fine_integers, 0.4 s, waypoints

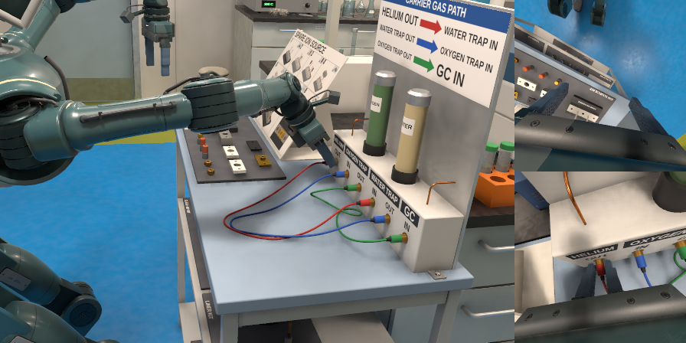R 689 -232 53, 57 -16 -80, -29 -96 -1, 18. L 430 214 189, 0 0 -100, 0 100 0, 110. Base. Camera -19 -1112 512, 46 79 -41, 87 -48 5
68941,-23204,5350,28753,-4243,9557,1833,43042,21420,18896,-2,-31413,-3,11000,0,0,0

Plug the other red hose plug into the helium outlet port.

68701,-23203,5475,28786,-4251,9506,3098,43019,21421,18905,-3,-31417,-3,11000,-19,5,0
